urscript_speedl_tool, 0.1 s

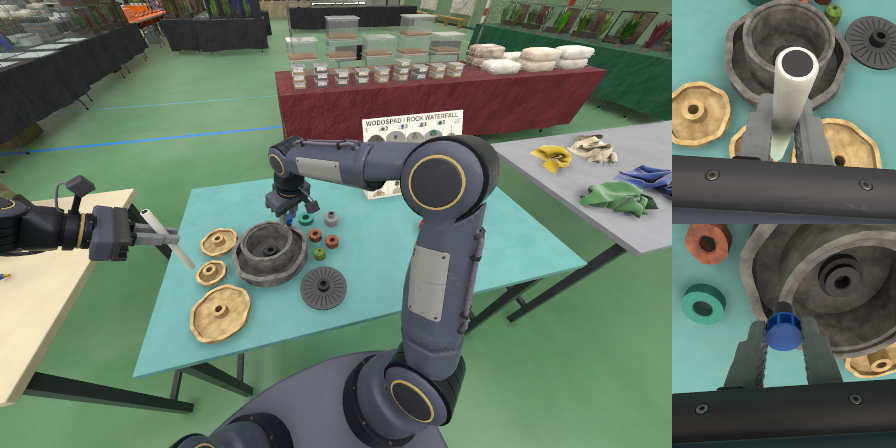R -139 461 457, -20 97 17, -65 0 -76, 25. L -365 382 319, 62 64 45, 59 0 -81, 15. Base. Head -21 47. Camera 607, 0 73 68, 100 0 0

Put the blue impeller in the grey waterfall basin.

speedl(in_tool([-0.087, 0.186, 0.033, -0.10, -0.01, -0.32]), a=5) # right
rq_move(215) # right
speedl(in_tool([0.000, 0.000, 0.000, 0.00, 0.00, 0.00]), a=5) # left
rq_move(252) # left
set_base([0.000, 0.000, 0.00])
set_head([0.00, 0.00])
